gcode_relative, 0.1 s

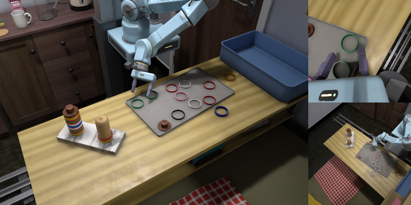R 447 -221 46, 46 -60 -66, -79 -61 0, 62. Base. Camera 1245 -585 775, -64 37 -68, 51 86 -2

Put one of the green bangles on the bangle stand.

G91 G1 X3.5 Y-4.2 Z-2.9
